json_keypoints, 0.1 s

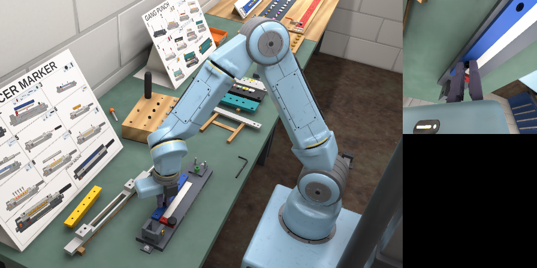R 419 207 901, 0 1 -100, -64 -77 0, 9. Base. Camera 85 862 1717, 28 -73 -62, -90 -42 9
{"arm": {"points": [419.3, 206.6, 1020.6, 427.8, 218.2, 900.6, 409.6, 196.2, 900.6]}, "base": [0.0, 0.0, 0.000]}

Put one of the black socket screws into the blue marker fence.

{"arm": {"points": [417.0, 208.9, 1019.6, 426.6, 212.6, 899.6, 408.1, 205.1, 899.6]}, "base": [0.0, -0.2, 0.000]}
